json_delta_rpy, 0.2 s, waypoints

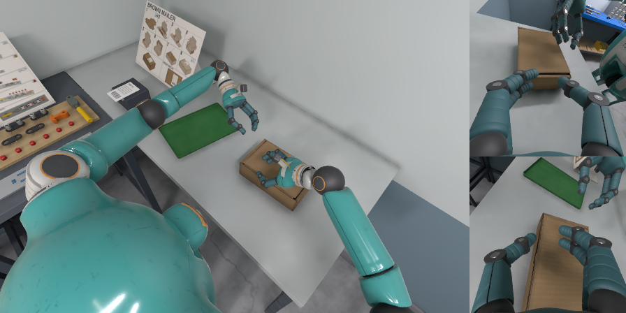R 464 -13 124, 11 78 -61, 92 14 35, 35, tips 0 -27 145, 12 25 146, -12 25 146. L 557 127 129, -30 -84 -45, -95 22 23, 34, tips 0 24 145, 12 -22 146, -12 -32 147. Base. Camera 58 -219 759, 47 38 -80, 65 -76 2

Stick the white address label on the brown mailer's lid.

{"right": {"position": {"x": 0.0, "y": 0.0, "z": -0.1}, "thumb": {"thumb_x": 0.0, "thumb_y": -0.1, "thumb_z": 0.0}, "index": {"index_x": 0.0, "index_y": 0.4, "index_z": 0.1}, "middle": {"middle_x": 0.0, "middle_y": -0.5, "middle_z": 0.0}}, "left": {"position": {"x": 0.0, "y": 0.0, "z": -0.1}, "grip": 0.21, "thumb": {"thumb_x": 0.0, "thumb_y": -6.0, "thumb_z": -2.0}, "index": {"index_x": 0.0, "index_y": 4.0, "index_z": -1.0}, "middle": {"middle_x": 0.0, "middle_y": 2.0, "middle_z": -1.0}}, "base": {"forward": -1.1, "left": 0.0, "turn_left": 0.2}}
